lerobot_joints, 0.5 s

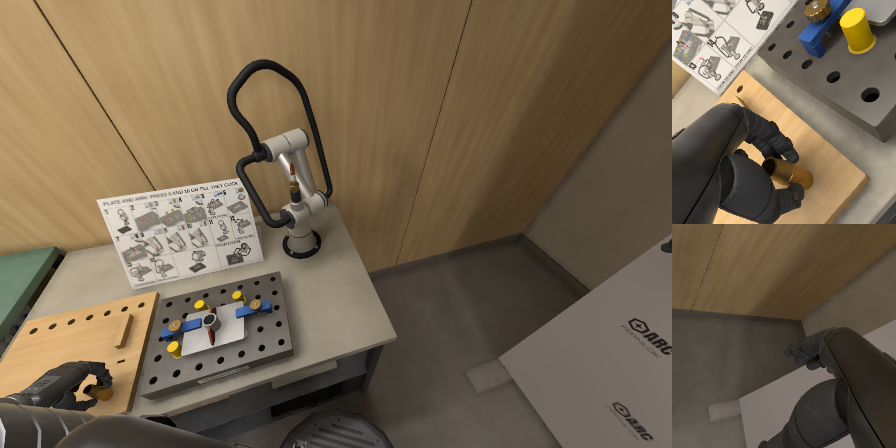R joints 43 104 -21 124 88 -73 40, 346 -421 435, 0 0 -100, 99 -17 0, 96, tips 15 -12 123, 21 106 124, 4 106 125, -13 107 122, -28 104 102. L joints 95 136 -138 104 106 -14 -44, 83 571 59, 0 0 -100, -98 -18 0, 19, tips 15 -29 124, 24 -62 126, 6 -63 125, -10 -40 66, -22 -39 60. Torso joints 374. Base. Head 12 44. Camera 68 17 710, 70 15 -69, 21 -98 0
{"right_j1.pos": 42.8, "right_j2.pos": 103.6, "right_j3.pos": -21.4, "right_j4.pos": 123.8, "right_j5.pos": 87.9, "right_j6.pos": -73.1, "right_j7.pos": 39.6, "right_grip.pos": 100, "right_thumb_x.pos": 15.0, "right_thumb_y.pos": -12.0, "right_thumb_z.pos": 123.1, "right_index_x.pos": 21.1, "right_index_y.pos": 105.6, "right_index_z.pos": 124.2, "right_middle_x.pos": 4.0, "right_middle_y.pos": 106.3, "right_middle_z.pos": 125.3, "right_ring_x.pos": -12.5, "right_ring_y.pos": 106.7, "right_ring_z.pos": 121.6, "right_little_x.pos": -28.1, "right_little_y.pos": 104.4, "right_little_z.pos": 102.2, "left_j1.pos": 94.5, "left_j2.pos": 135.9, "left_j3.pos": -138.3, "left_j4.pos": 104.0, "left_j5.pos": 106.1, "left_j6.pos": -13.6, "left_j7.pos": -43.7, "left_grip.pos": 20, "left_thumb_x.pos": 15.4, "left_thumb_y.pos": -28.9, "left_thumb_z.pos": 124.3, "left_index_x.pos": 24.2, "left_index_y.pos": -62.2, "left_index_z.pos": 125.9, "left_middle_x.pos": 6.2, "left_middle_y.pos": -63.2, "left_middle_z.pos": 125.2, "left_ring_x.pos": -9.9, "left_ring_y.pos": -39.9, "left_ring_z.pos": 65.9, "left_little_x.pos": -21.5, "left_little_y.pos": -38.9, "left_little_z.pos": 59.9, "t1.pos": 373.8, "forward.pos": 0.0, "left.pos": 0.0, "turn_left.pos": 0.0, "pan.pos": 12.0, "tilt.pos": 44.0}

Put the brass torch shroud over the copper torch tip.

{"right_j1.pos": 42.8, "right_j2.pos": 103.6, "right_j3.pos": -21.4, "right_j4.pos": 123.8, "right_j5.pos": 88.0, "right_j6.pos": -73.1, "right_j7.pos": 39.6, "right_grip.pos": 100, "right_thumb_x.pos": 14.9, "right_thumb_y.pos": -12.0, "right_thumb_z.pos": 123.1, "right_index_x.pos": 21.1, "right_index_y.pos": 105.6, "right_index_z.pos": 124.3, "right_middle_x.pos": 3.9, "right_middle_y.pos": 106.3, "right_middle_z.pos": 125.3, "right_ring_x.pos": -12.6, "right_ring_y.pos": 106.7, "right_ring_z.pos": 121.6, "right_little_x.pos": -28.2, "right_little_y.pos": 104.3, "right_little_z.pos": 102.2, "left_j1.pos": 94.5, "left_j2.pos": 135.9, "left_j3.pos": -138.3, "left_j4.pos": 104.0, "left_j5.pos": 106.1, "left_j6.pos": -13.6, "left_j7.pos": -43.7, "left_grip.pos": 0, "left_thumb_x.pos": 16.9, "left_thumb_y.pos": -48.2, "left_thumb_z.pos": 118.7, "left_index_x.pos": 22.3, "left_index_y.pos": -50.8, "left_index_z.pos": 122.6, "left_middle_x.pos": 6.2, "left_middle_y.pos": -54.3, "left_middle_z.pos": 121.7, "left_ring_x.pos": -9.9, "left_ring_y.pos": -39.9, "left_ring_z.pos": 62.9, "left_little_x.pos": -20.5, "left_little_y.pos": -38.9, "left_little_z.pos": 56.9, "t1.pos": 373.8, "forward.pos": 0.0, "left.pos": 0.0, "turn_left.pos": 0.0, "pan.pos": 11.9, "tilt.pos": 44.0}
